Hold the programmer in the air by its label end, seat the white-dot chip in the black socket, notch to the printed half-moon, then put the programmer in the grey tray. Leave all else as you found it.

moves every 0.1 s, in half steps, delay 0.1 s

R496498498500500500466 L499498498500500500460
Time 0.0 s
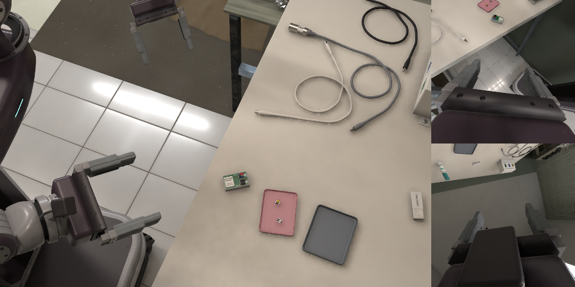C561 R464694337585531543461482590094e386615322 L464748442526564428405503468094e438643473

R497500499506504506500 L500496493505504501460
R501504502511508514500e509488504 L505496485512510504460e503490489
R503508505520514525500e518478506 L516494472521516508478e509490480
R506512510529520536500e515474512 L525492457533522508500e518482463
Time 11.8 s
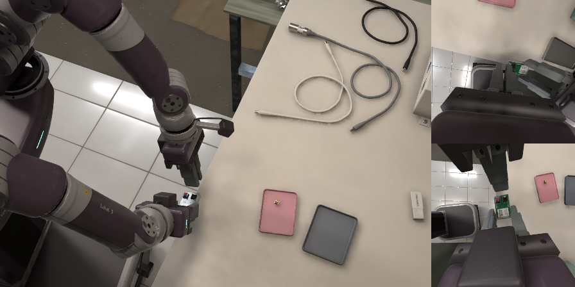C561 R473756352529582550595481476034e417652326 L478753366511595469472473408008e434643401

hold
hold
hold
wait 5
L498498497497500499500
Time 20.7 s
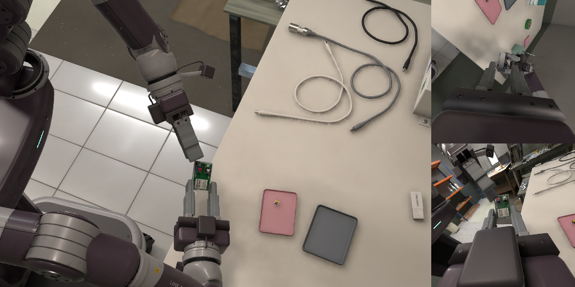C561 R482743360499509600595530499034e436689313 L480734370533562429523421443040e429637416

L513510490501502502500
L516512488
L518516487501500502500
L519516486
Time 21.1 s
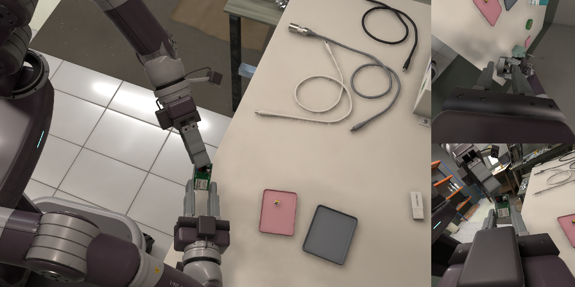C561 R482743360499509600595530499034e436689313 L483737368532562429523422442040e433640414

L516512488
L509508492500500500500
L504502495
hold
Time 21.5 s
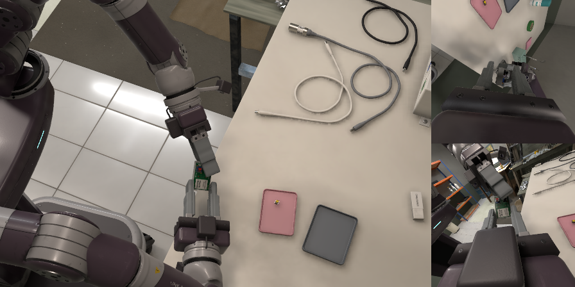C561 R482743360499509600595530499034e436689313 L487740365531563429523422442040e436643413

hold
L497498502500500500460
hold
hold
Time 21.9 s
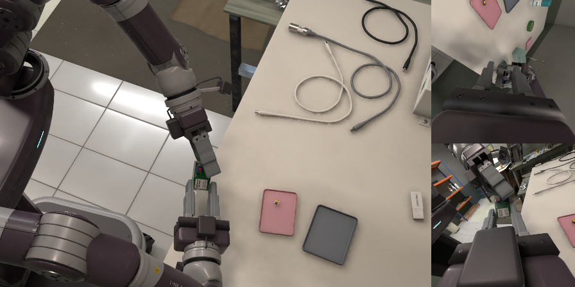C561 R482743360499509600595530499034e436689313 L488740365531563429523422442036e437643413

hold
R498498501497500499500
hold
L497500499
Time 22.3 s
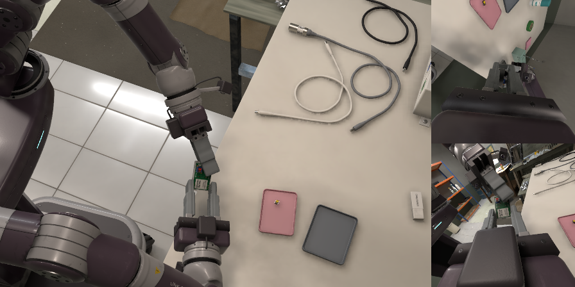C561 R482743360499508600595530499034e436689313 L488740365531562428523422442020e437643413

hold
hold
hold
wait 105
L497500499503500501520
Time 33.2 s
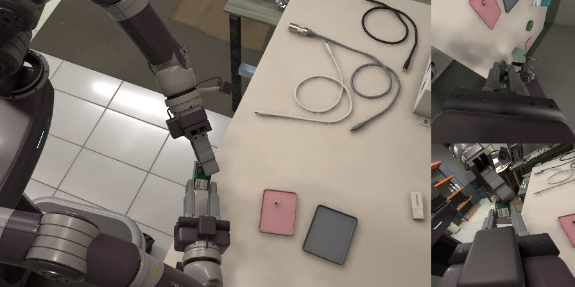C561 R482743360498508600595531499034e436689313 L488740365531562428523422442020e437644413

hold
hold
hold
L497494502
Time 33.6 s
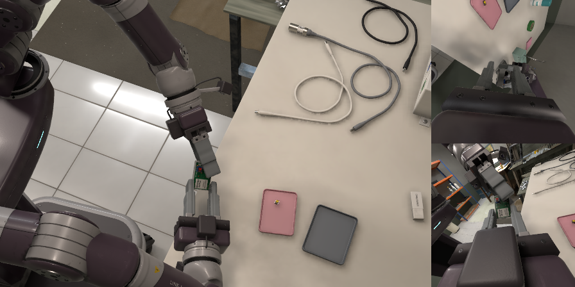C561 R482743360499509600595530498034e436689313 L488740365531563429523422441040e437643412

L495488510
L489482521
L485472530
R497500499498502501500 L480464536
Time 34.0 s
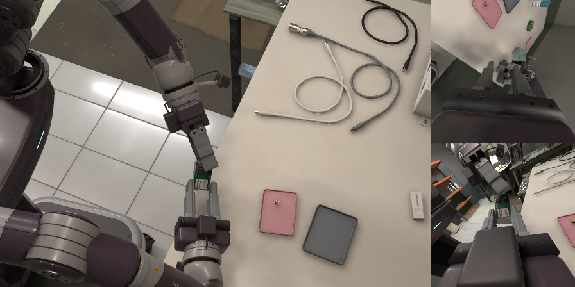C561 R482743360499509600595530499034e436689313 L486737368531563429523422441040e435642414

R502500499494504501500 L475458539
R508502498485508502500 L472452538
R514504496477514505500 L467448539
R517504494471518506500 L468450536
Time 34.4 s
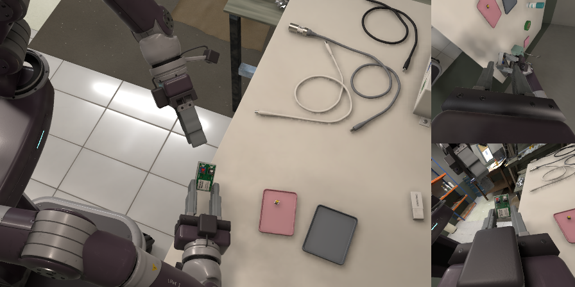C561 R483743359502514599595531494034e435686313 L482729375531563429523422441040e426635419

R520504495469518507500 L473460528
R522506494470520504500 L481472519
R525506492470520504500 L491486508
R525506492470520504500
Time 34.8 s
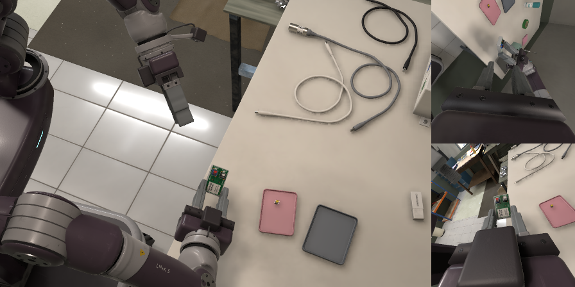C561 R489745358516538591590531471034e432676315 L476721382531563429523422441040e416630422

R528506492472522503500
R528506492472524503500
R530504491472524503500
R531506490473524502500
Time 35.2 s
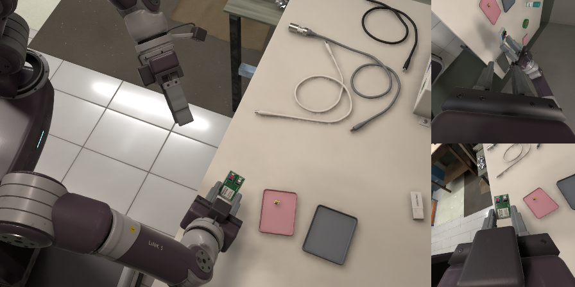C561 R495747356529557577583526450034e429668319 L476721382531563429523423441040e415630422

R533508489475524501500
R538510489475526501500
R542512488474526500500
R546512486476528498500
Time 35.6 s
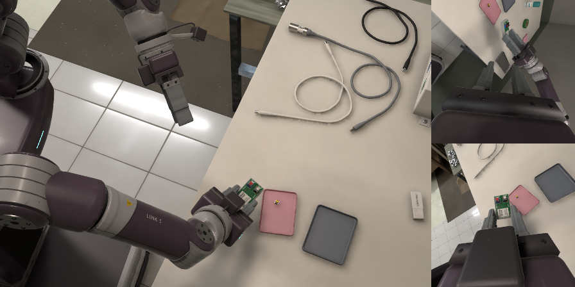C561 R504750354540571558571516431034e428664324 L476721382531563429523423441040e415630422

R552514485479530496500
R558518483481530495500
R566522481482532494500
R574526478487532494500
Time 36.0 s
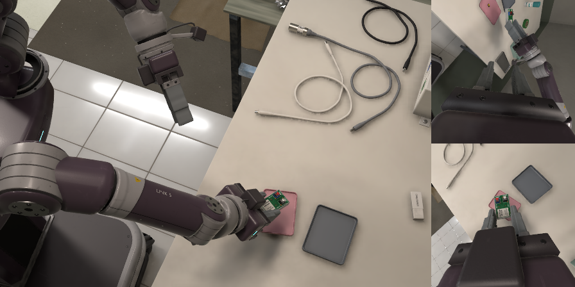C561 R516753350552578536554502416034e430666329 L476721382531563429523423441040e415630422

R582532478494532490500
R586540476500532484500
R580548477506528480500
R570550481511524479500
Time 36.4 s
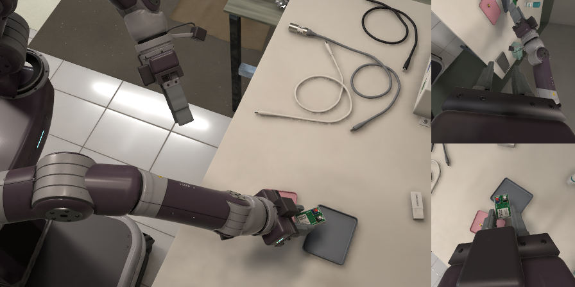C561 R535762345564574519533496406034e437681333 L476721382531563429523423441040e415630422

R551542483513516483500
R529528489511510487500
R511512495
R502502499502500496500
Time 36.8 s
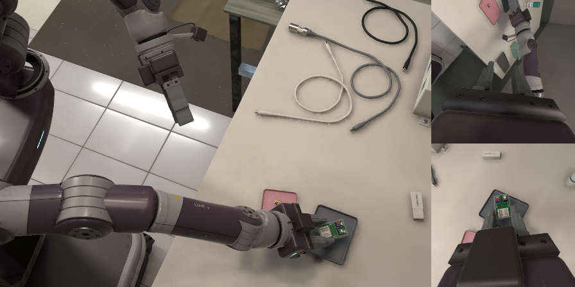C561 R544770342573566517523500403034e440699332 L476721382531563429523423441040e415630422

R497500499
hold
hold
hold
hold
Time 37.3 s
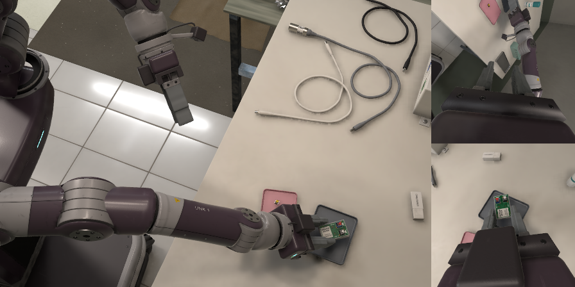C561 R545770342574565518522501403034e440701332 L476721382531563429523423441040e415630422

hold
R496502498
R496506498499500503500
R497506499
R497506499
R496504498498502501500
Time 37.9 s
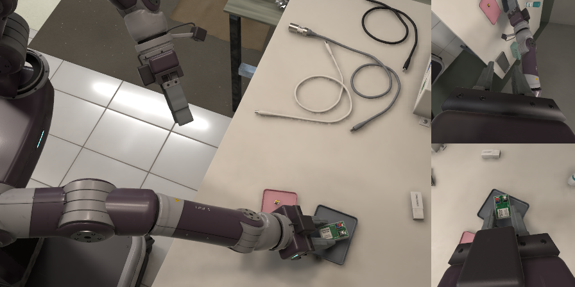C561 R545772342573566518523501403034e440702332 L476721382531563429523423441040e415630422

R496506498
hold
R497504499
hold
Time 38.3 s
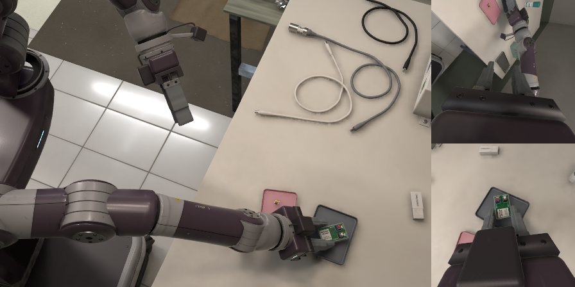C561 R545773342573566516522500402034e440704332 L476721382531563429523423441040e415630422

R497502499
R495504499
R495504499
R497504499
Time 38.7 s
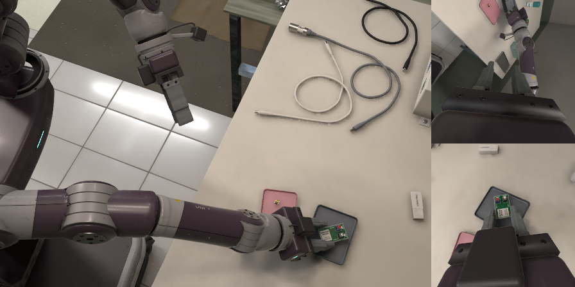C561 R545775342573566516522500402034e440705332 L476721382531563429523423441040e415630422

R497504499
R497504499
R495498499
hold
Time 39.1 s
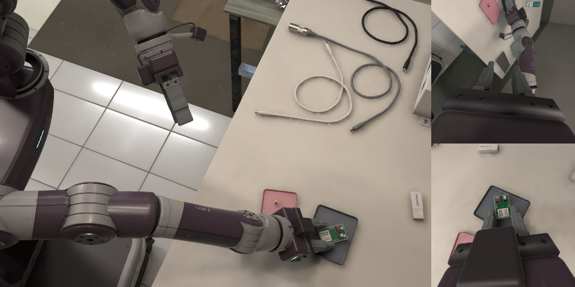C561 R545775342573566516522500402034e440706332 L476720382531563429523423441040e415630422

R497498499
hold
hold
hold
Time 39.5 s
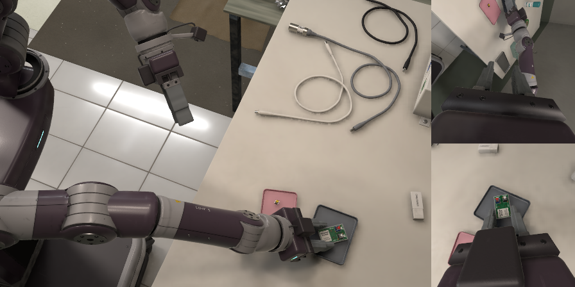C561 R545775342573566516522500402034e440706332 L476721382531563429523423441040e415630422

R497498499500498500512
hold
R496498498500500500500
hold
